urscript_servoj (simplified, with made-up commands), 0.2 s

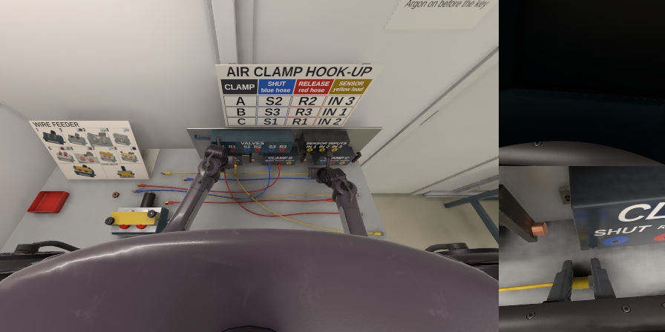R joints -5 12 8 80 -18 -38 13, 529 -336 18, 59 -1 -80, -1 -100 0, 22. L joints 6 2 -19 84 5 -73 14, 525 119 62, 28 0 -96, -1 -100 0, 22. Torso joints 934. Base. Head 0 60. Camera 122 -1 778, 50 0 -87, 0 -100 0
right: servoj([-0.0925, 0.2094, 0.1435, 1.4023, -0.3093, -0.6576, 0.2340])
right: rq_move(203)
left: servoj([0.1045, 0.0377, -0.3371, 1.4686, 0.0848, -1.2788, 0.2502])
left: rq_move(203)
set_torso([0.934])
set_base([0.000, 0.000, 0.0000])
set_head([-0.0022, 1.0492])

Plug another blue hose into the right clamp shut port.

right: servoj([-0.1375, 0.2074, 0.1538, 1.4422, -0.3137, -0.6542, 0.2391])
left: servoj([0.1040, 0.0379, -0.3373, 1.4695, 0.0850, -1.2792, 0.2503])
set_head([-0.0043, 1.0463])
